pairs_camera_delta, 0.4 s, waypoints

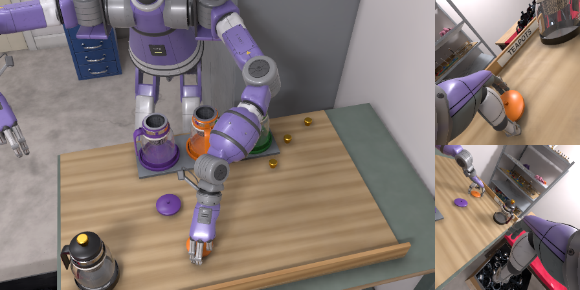R -521 -14 1196, 1 67 74, 54 62 -57, 85, tips 15 -3 124, 24 97 126, 6 97 126, -10 40 66. L -46 266 1240, 0 67 74, 17 -73 66, 79, tips 15 0 124, 24 -94 126, 6 -94 125, -10 -40 66. Base. Camera 1125, 0 -67 -74

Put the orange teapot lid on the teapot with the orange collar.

R: position x=+0 y=+1 z=+0 rotation rx=+0.0 ry=-0.3 rz=-0.4 grip=-1 thumb thumb_x=+0 thumb_y=+0 thumb_z=+0 index index_x=+0 index_y=+0 index_z=+0 middle middle_x=+0 middle_y=+0 middle_z=+0 ring ring_x=+0 ring_y=+0 ring_z=-1 | L: position x=-1 y=+0 z=+0 grip=-16 thumb thumb_x=+0 thumb_y=-9 thumb_z=+0 index index_x=+0 index_y=+7 index_z=+0 middle middle_x=+0 middle_y=+9 middle_z=+0 ring ring_x=+0 ring_y=+0 ring_z=+0 | base forward=+0 left=+0 turn_left=-0.1
